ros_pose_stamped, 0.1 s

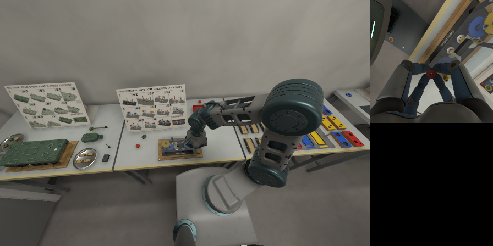R 311 79 95, 0 -1 -100, 99 -14 0, 19, tips 0 -19 157, 19 0 157, 0 19 157, -19 0 158. Base. Camera 13 159 754, 58 -4 -82, -7 -100 0
pose: {position: {x: 0.3111, y: 0.0794, z: 0.0955}, orientation: {x: 0.754, y: 0.657, z: -0.002, w: 0.002}}
gripper: {position: 0.0191}
thumb: {thumb_x: 0.0000, thumb_y: -0.0188, thumb_z: 0.1570}
index: {index_x: 0.0190, index_y: 0.0000, index_z: 0.1571}
middle: {middle_x: 0.0000, middle_y: 0.0193, middle_z: 0.1574}
ring: {ring_x: -0.0190, ring_y: 0.0000, ring_z: 0.1576}
base: {forward: 0.0000, left: 0.0000, turn_left: 0.000}

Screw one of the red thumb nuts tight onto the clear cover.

pose: {position: {x: 0.3112, y: 0.0793, z: 0.0966}, orientation: {x: 0.904, y: 0.428, z: 0.000, w: -0.002}}
gripper: {position: 0.0043}
thumb: {thumb_x: 0.0000, thumb_y: -0.0114, thumb_z: 0.1529}
index: {index_x: 0.0069, index_y: 0.0000, index_z: 0.1508}
middle: {middle_x: 0.0000, middle_y: 0.0065, middle_z: 0.1510}
ring: {ring_x: -0.0061, ring_y: 0.0000, ring_z: 0.1511}
